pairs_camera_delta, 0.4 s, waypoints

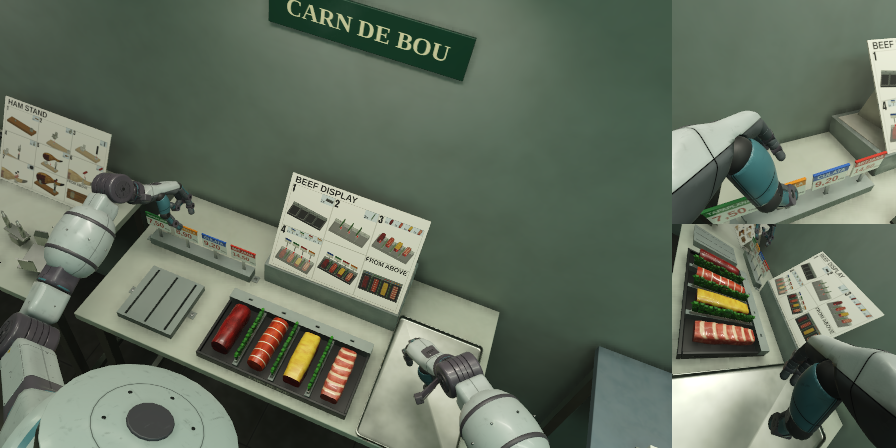R 219 390 1479, 6 61 79, -39 -72 58, 58, tips 21 19 153, 30 98 155, 6 97 155. L -462 -21 1716, 35 71 61, -38 71 -60, 27, tips 21 -25 153, 22 -91 155, 9 -54 93. Base. Camera 1492, 11 -66 -75

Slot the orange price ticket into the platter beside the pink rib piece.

R: position x=+0 y=+0 z=+0 grip=-1 thumb thumb_x=+0 thumb_y=+0 thumb_z=+0 middle middle_x=+0 middle_y=+0 middle_z=+0 | L: position x=-1 y=+0 z=+0 rotation rx=+0.2 ry=-0.2 rz=+0.2 grip=+19 thumb thumb_x=+0 thumb_y=+16 thumb_z=+2 index index_x=+1 index_y=-18 index_z=+2 middle middle_x=-1 middle_y=-6 middle_z=+26 | base forward=+0 left=+0 turn_left=+0.0
